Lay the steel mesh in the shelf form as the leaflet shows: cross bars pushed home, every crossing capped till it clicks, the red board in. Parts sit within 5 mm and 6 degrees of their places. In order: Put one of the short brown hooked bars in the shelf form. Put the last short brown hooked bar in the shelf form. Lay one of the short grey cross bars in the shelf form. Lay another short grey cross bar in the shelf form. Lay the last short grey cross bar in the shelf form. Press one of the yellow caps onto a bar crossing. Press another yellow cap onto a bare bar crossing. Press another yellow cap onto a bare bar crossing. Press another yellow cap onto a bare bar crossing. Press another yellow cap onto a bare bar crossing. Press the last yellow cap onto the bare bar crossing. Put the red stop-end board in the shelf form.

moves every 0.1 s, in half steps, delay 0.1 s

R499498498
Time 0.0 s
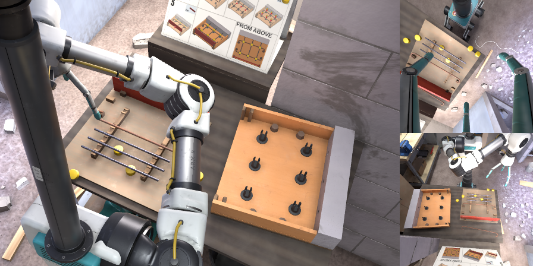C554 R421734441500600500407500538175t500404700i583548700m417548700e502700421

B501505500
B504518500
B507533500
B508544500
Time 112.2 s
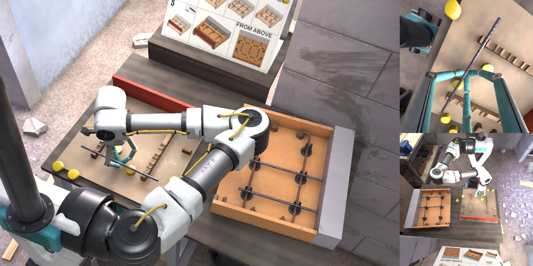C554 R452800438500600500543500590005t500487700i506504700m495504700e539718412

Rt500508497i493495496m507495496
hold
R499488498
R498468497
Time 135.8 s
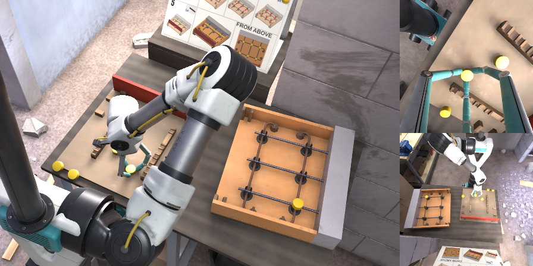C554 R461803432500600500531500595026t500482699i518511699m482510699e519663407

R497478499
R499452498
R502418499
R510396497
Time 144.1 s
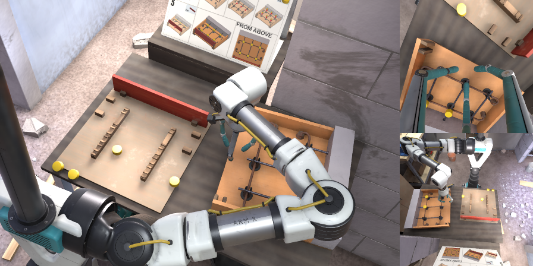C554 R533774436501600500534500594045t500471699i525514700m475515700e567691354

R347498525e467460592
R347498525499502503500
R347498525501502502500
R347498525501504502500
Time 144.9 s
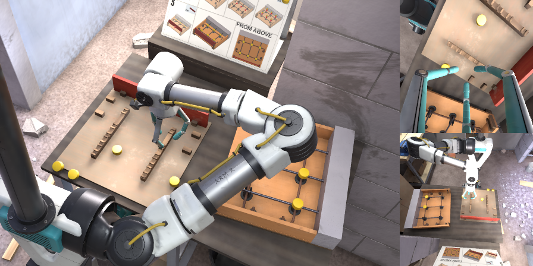C554 R481774445501600500537500593045t500471699i525514700m475515700e547677392

R352506527501502502500
R366522523501502502500e411502589
R385542518501502502500e421514578
R418566512e442530563
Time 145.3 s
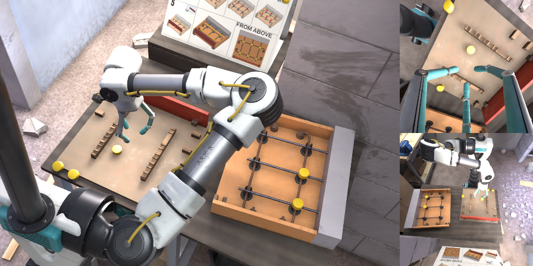C554 R457777450501600500538500593045t500471699i525514700m475515700e530677408

R450580507e465540547
R476576503
R488562500
R495536499
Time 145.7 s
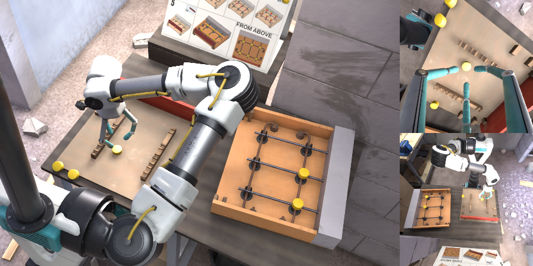C554 R448789451501600499538500592045t500471699i525514700m475515700e525683415

hold
hold
R499500498
hold
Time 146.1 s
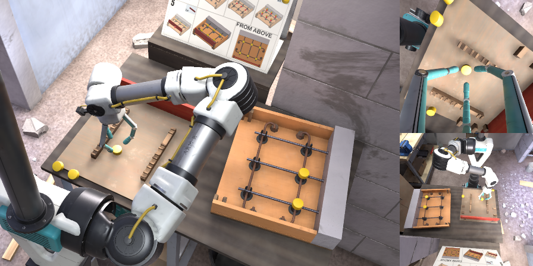C554 R448793451500600500538500592045t500471699i525514700m475515700e525684416

hold
hold
hold
R499500498
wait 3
R497508499500506500500
R497520499500512500500
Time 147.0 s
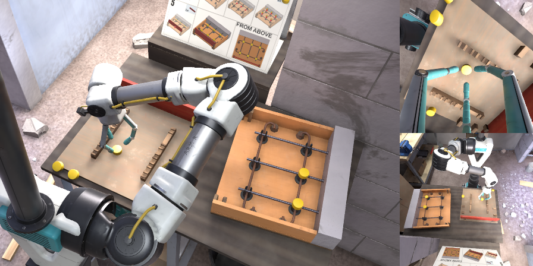C554 R448793451500600500539500592045t500471699i525514700m475515700e525685416

R497534499500514500500
R497542499500514500500
R497538499
R497530499t500502500i497498500m503498500
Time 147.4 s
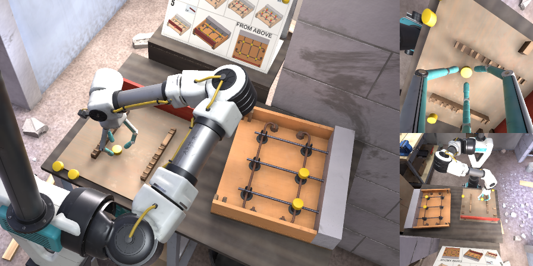C554 R448800451500600500546500589045t500471699i525514700m475515700e525689418

R497516499t500504500i495497500m504497500
R496508498t500504500m504497500
Rt500504500i495497500m505497500
Rt500504500i495497500m505498500
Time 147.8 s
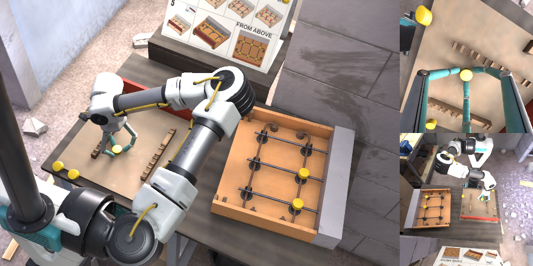C554 R448802451500600500546500589033t500476699i519511700m480511700e524690418

Rt500504500i495497500m505498500
Rt500504500i495497500m505497500
Rt500502499i495498498m504497498
Rt500506498i490495496m509494496
R499488498t500510496i486492494m514492494
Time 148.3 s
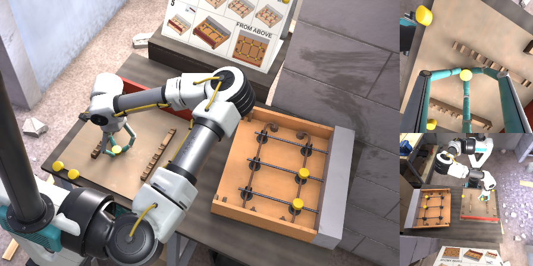C554 R448802451500600500546500589028t500478699i516509700m483510700e524690418

R499468498t500511497
R500438500i487492495e504464484
R500410500e508448474
R516394500m514493495e518440461
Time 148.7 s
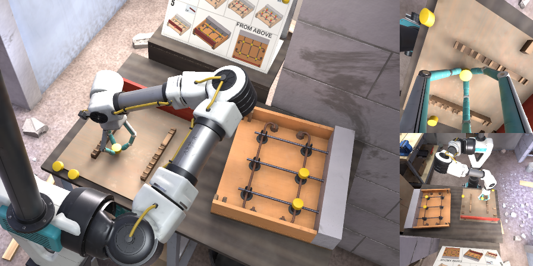C554 R449796451500600500546500589026t500479699i516509699m483509699e525685416

R541394498
R577414500
R611442498
R634470498
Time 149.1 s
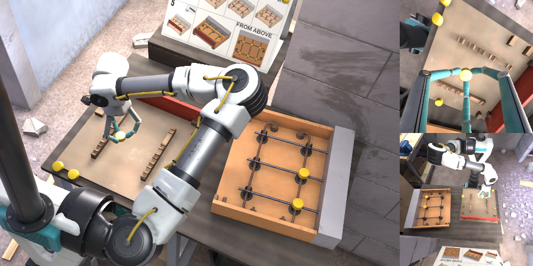C554 R457780451500600500546500589026t500479699i516509699m484509699e535678405

R649486498499498498500e587512412
R652494499
R652496499
R652498499499498498500
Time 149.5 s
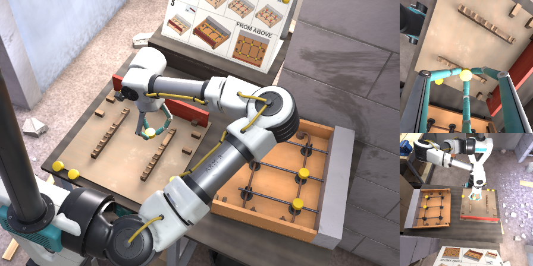C554 R482777451499600500546500589026t500479699i516509699m484509699e550681390

R652500499e562530413
R652500499499498498500e552526417
R652498499501498497500e544524422
R653498498
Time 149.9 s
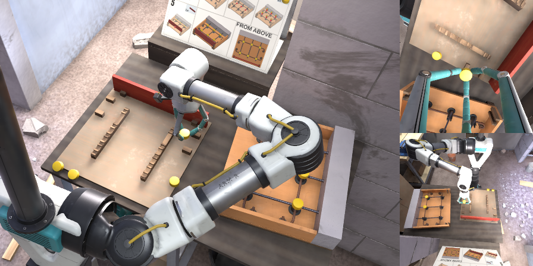C554 R509778452499600500545501589026t500479699i516509699m484509699e559685375

R653498498501498497500
R653498498499498498500
R652496499e521526454
R652496499499498498500e516518460
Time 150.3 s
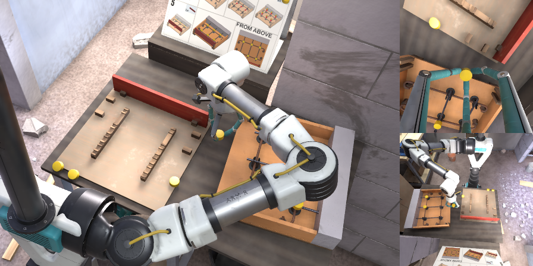C554 R536778452499600500544501590026t500479699i516509699m484509699e565691365

R652498499501498497500e512516469
R652498496501498497500
R653498498501498497500
R653496498501498497500
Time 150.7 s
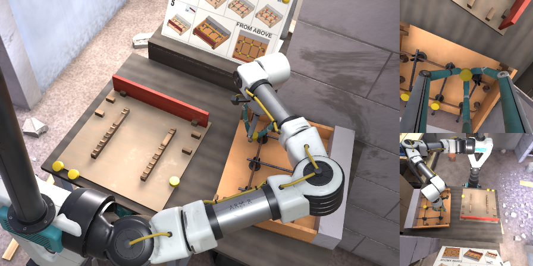C554 R562778452499600500542501591026t500480699i516509699m484509699e567694361

R652496499501498497500e499512514
R649500498
R642506498501498497500
R620514497
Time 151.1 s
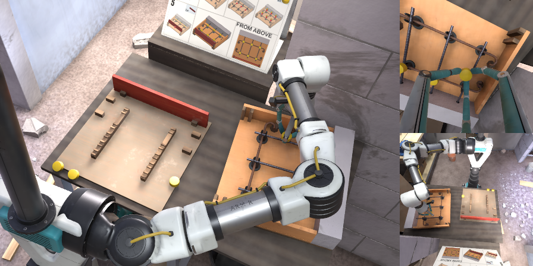C554 R588778452499600500542501591026t500480699i516509699m484509699e566696364

R583524498
R548524499
hold
hold
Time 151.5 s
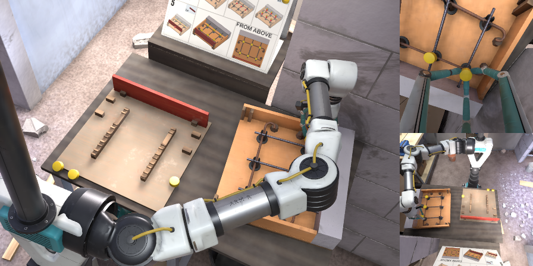C554 R603782452499600500541501591026t500480699i516509699m483509699e566699368

hold
hold
hold
hold
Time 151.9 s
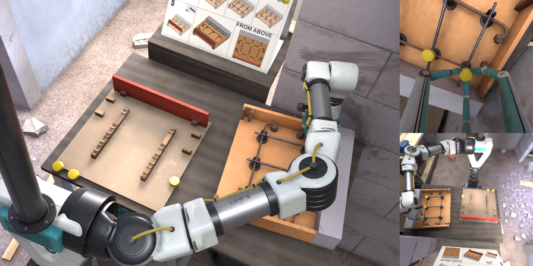C554 R603782452500600500541500591026t500480699i516509699m484509699e566699368

hold
R496496498
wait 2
R495500499
R495504499
R495510499
R496516498
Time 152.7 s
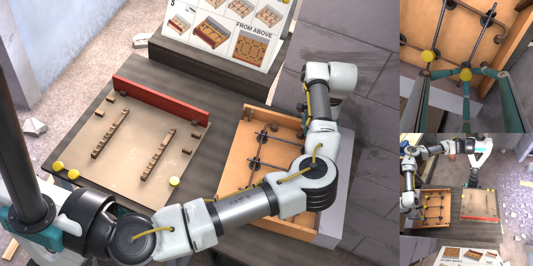C554 R603783452500600500541500591026t500480699i516509699m484509699e566700367

R496520498
R496520498
R496516498
R496510498
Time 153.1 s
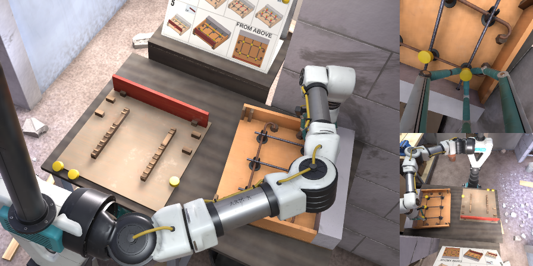C554 R603787452500600500541500591026t500480699i516509699m484509699e566701368

hold
hold
hold
hold
R496504498e497500511
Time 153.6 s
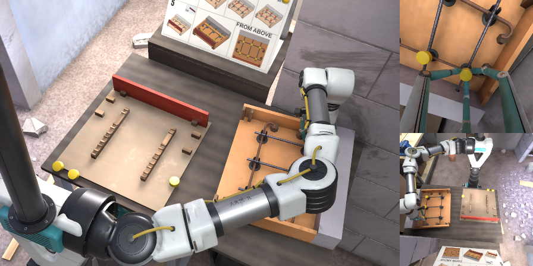C554 R603788452500600500541500591026t500480699i516509699m484509699e566702367

R496512498
R497516499
R497518499
Rt500509498i486492495m514494496
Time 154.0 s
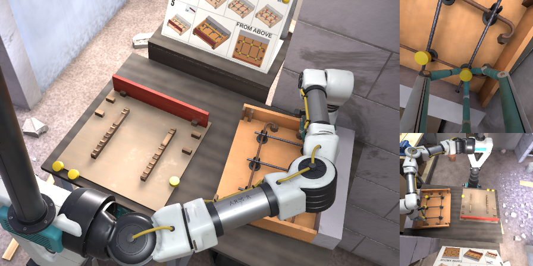C554 R603790452500600500541500591025t500480699i516509699m484509699e566701368

hold
R496508498
R496500498
R496494498
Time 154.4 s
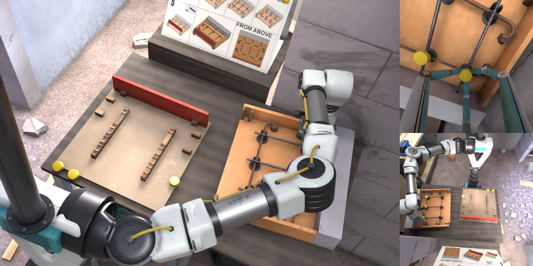C554 R603790452500600500541500591026t500480699i515509699m483510699e566702368

R496490498
R496490498
hold
hold
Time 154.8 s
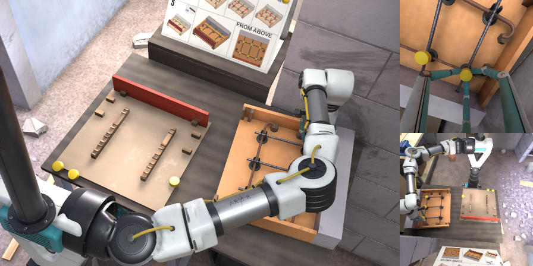C554 R603789452500600500541500591026t500480699i516509699m483510699e566701368

Rt500507498i490494497m511495497
R496494498t500502499i496498499m504498499
Rt500499500i501500500m499500500
R496492498t500499500i501500500m499501500
R496480498t500498500i501501500m499501500
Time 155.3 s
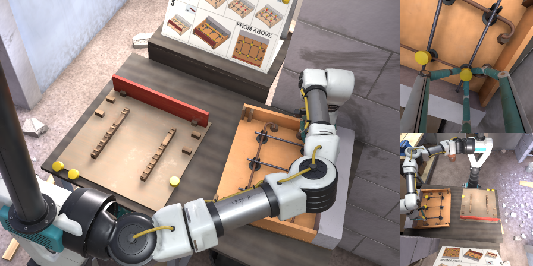C554 R603789452500600500541500591029t500478699i517510700m482511700e566701368

R496466498t500498500i502501500m498501500
R497446499t500495500i506503499m495503499
R496432498t500495501i507504500m494503500
R497434499t500496500e493478511
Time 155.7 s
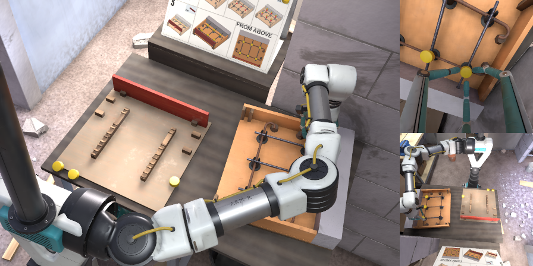C554 R603782452500600500541500591041t500473699i523513699m477514699e566699367

R496446498t500498500
R496464498
hold
hold
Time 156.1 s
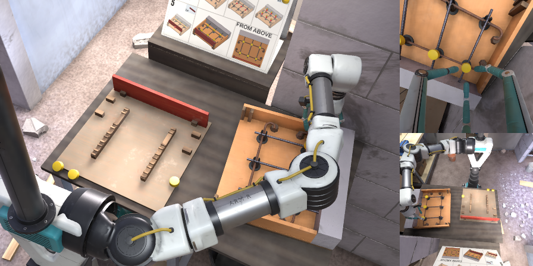C554 R603775452500600500541500591045t500471699i525514700m475514700e566696367

hold
hold
B496500500
B484500500
B472500500
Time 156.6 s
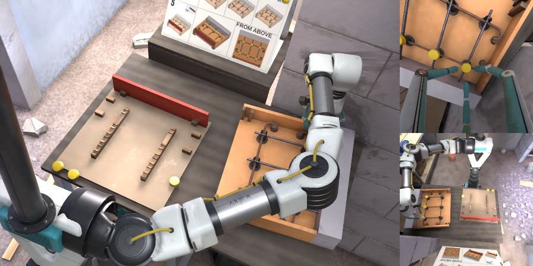C554 R603775451500600500541500591045t500471699i525514700m475514700e564696364

B468500500
B476500500
R498502504
hold
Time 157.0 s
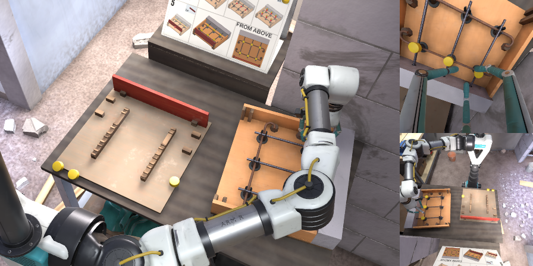C554 R598774440500600500541500591045t500471699i525514700m475514700e561696355

hold
hold
hold
hold
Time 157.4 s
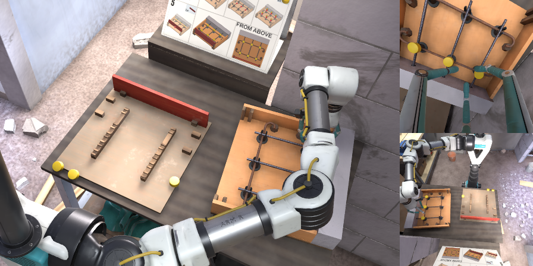C554 R598775440500600500541500591045t500471699i525514700m475514700e561696355

R474498495
R444498489500498500500
R405498483
R374498478500496500500e511496449
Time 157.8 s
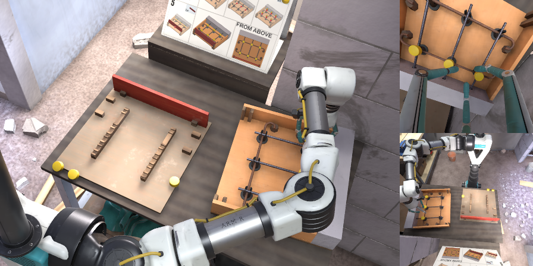C554 R593775440500600500541500591045t500471699i525515700m475514700e562696351

R352500475500494500500e509494450
R341500473e507494461
R338502472500496500500e505498469
R338502472499496503500e502496480
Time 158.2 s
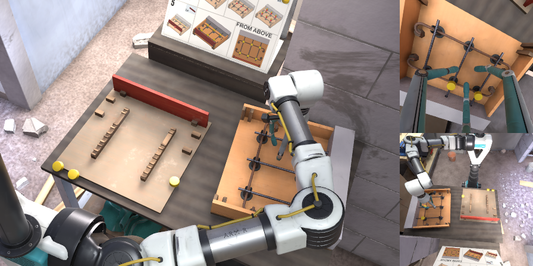C554 R569775436501600500538499592045t500471699i525515700m475514700e563694343

R340502471499494503500e501498490
R341500473499494503500e498492501
R339502474499494503500e496488512
R339502474e493486523
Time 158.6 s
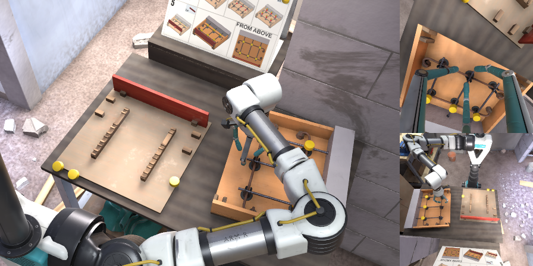C554 R542776431501600500535499594045t500471699i525515700m475514700e563692343

R339502474499496503500e489482535
R341504473499494503500e485480544
R346512474
R358526474498494501500
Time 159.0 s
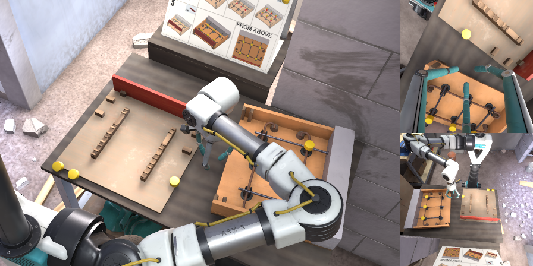C554 R515777427501600500533500595045t500471699i525515700m475514700e560688351

R387550480
R420570483
R454574490e496528535
R476562496
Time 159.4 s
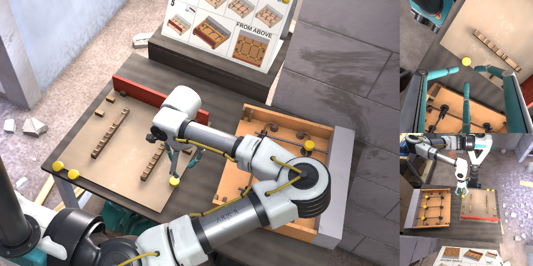C554 R497786424501600499531500595045t500471699i525515700m475514700e557690361

R489538497
hold
hold
hold
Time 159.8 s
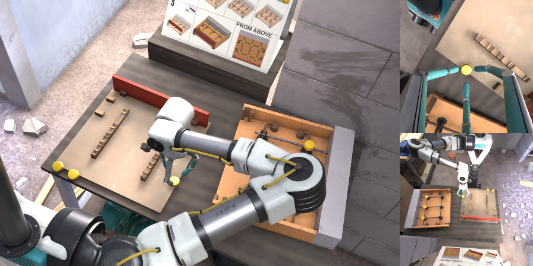C554 R495793423500600499531501595045t500471699i525515700m475514700e557692363

hold
hold
hold
R500498500
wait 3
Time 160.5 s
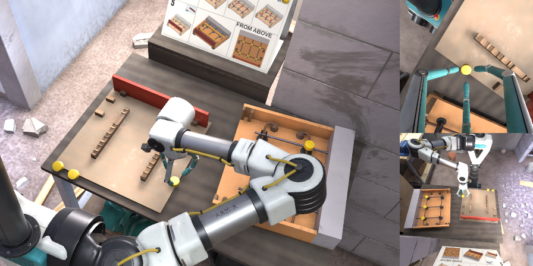C554 R495793423500600499531500595045t500471699i525515700m475514700e557692363

R497510499
R496522498
R496536498
R498542497502500499500
R498538497
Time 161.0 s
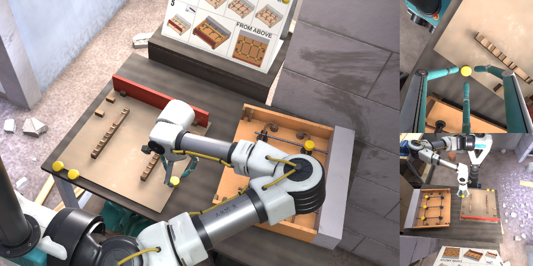C554 R495797423500600499531501595045t500471699i525515700m475514700e558695364

R499528498t500502500i497498500m503498500
R497516499t500504500i495497500m505497500
R497508499t500504500
Rt500504500i495497500m505497500
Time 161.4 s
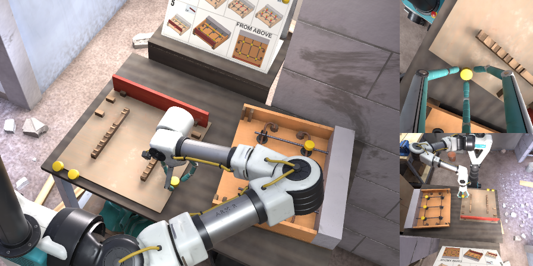C554 R495802423501600500531500595037t500474699i521512700m479512700e558698365

Rt500504500i495497500m505497500
Rt500504500i495497500m505497500
Rt500504500i499500500m501500500
Rt500503499i495497498m505497498
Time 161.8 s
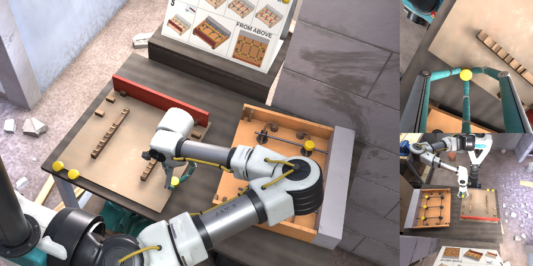C554 R495802423501600500531500595029t500478700i518510700m483510700e558698365

Rt500507498i489494496m511494496
R497488499t500510497i485491494m515491494
R497470499t500510497
R497442499i486492495e500468481
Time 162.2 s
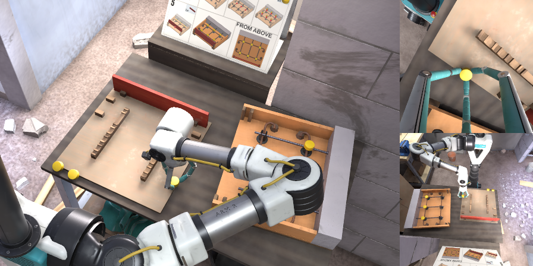C554 R495801423501600500531500595026t500479699i516509699m484509699e558697364

R499414498e501454471
R512396497e503452458
R533394492e510460440
R563412485e520478418
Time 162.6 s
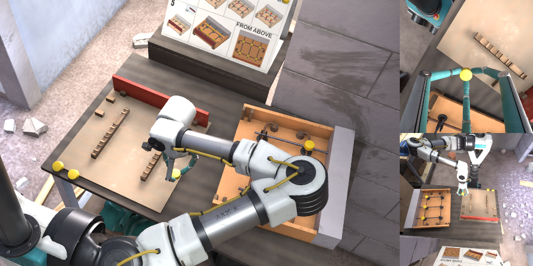C554 R498786423501600501531499595026t500479699i516509699m484509699e558689358

R593438476
R618464470
R633482468
R639492467
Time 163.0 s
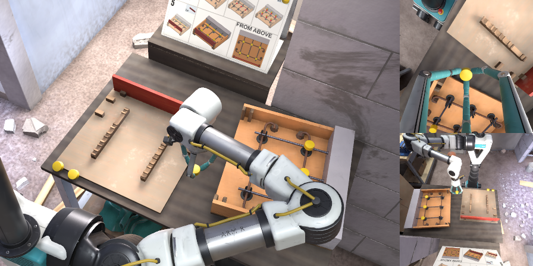C554 R516778419500600501531499595026t500479699i516509699m484509699e563692341

R641498466e515542402
R637502468e510538412
R631508469e506540426
R608516474e504536441
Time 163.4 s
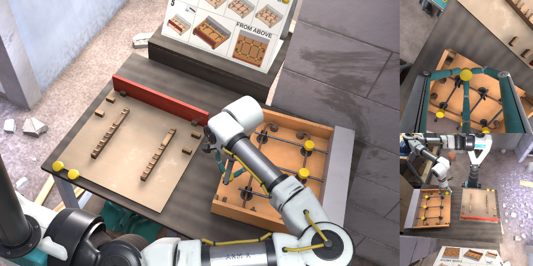C554 R540778414500600501531500595026t500479699i516509699m484509699e565699325

R576526479
R542524488499500498500
R517514494
hold
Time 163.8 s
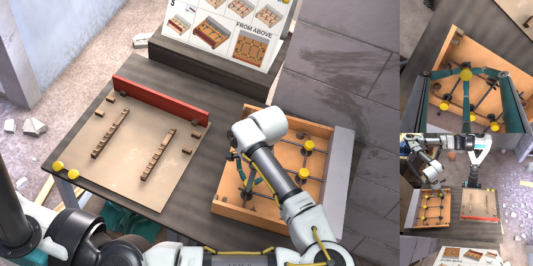C554 R551782411500600500530500595026t500479699i516509699m484509699e566703321

hold
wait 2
R496502500
R497506499
R498512501
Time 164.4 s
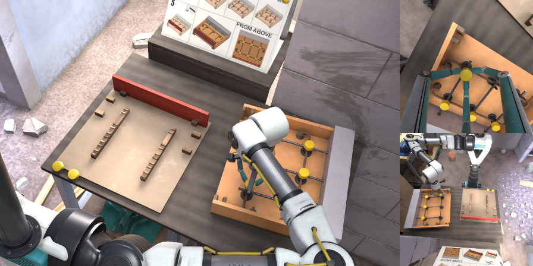C554 R551783411500600500531500595026t500479699i516509699m484509699e566703321

R498516501
R497520499
R497520499
R497516499
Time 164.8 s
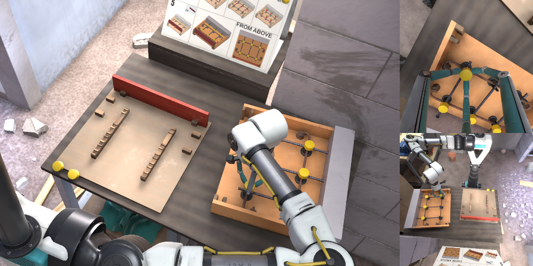C554 R551786411500600500531500595026t500479699i516509699m484509699e566704321

R497512499
hold
hold
hold
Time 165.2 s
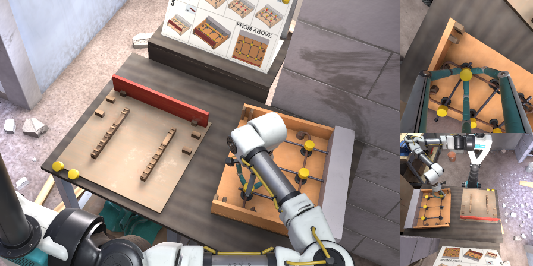C554 R551788411500600500531500595026t500479699i516509699m484509699e566704321

hold
R497504499
R497512499
R497518499
R497518499t500510497i486493496m513493496
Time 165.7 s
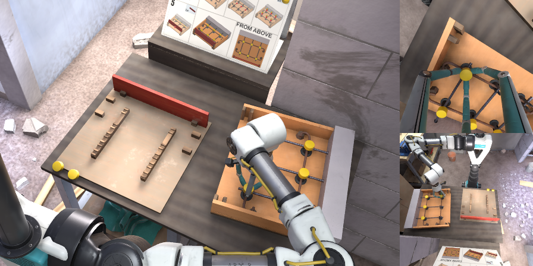C554 R551789411500600500531500595026t500479699i516509699m484509699e566705321

R499518498
hold
R499508498
R499500498
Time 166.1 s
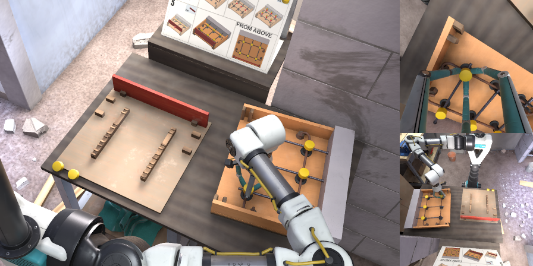C554 R551790411500600500531500595026t500479699i516509699m484508699e566705322

R499492498
R497488499
hold
R497490499
